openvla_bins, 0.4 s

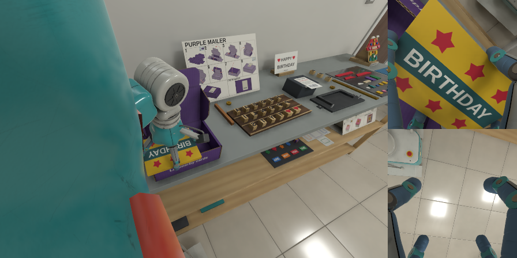R 406 288 99, -4 48 88, 99 16 -4, 94, tips 0 -54 123, 54 0 123, 0 53 123, -54 0 123. L -66 54 424, -6 60 80, 36 75 -55, 99, tips 0 57 123, 80 0 120, 0 -55 123, -84 0 118. Base. Head 60 44. Camera 1257, 0 -72 -69

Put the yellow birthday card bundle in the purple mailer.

128 128 128 128 128 128 189 128 128 128 128 128 128 128 128 128 128 128 128 157 108 133 164 118 138 170 128 128 128 128 128 128 128 128 128 128 128 128 128 128 128 128 128
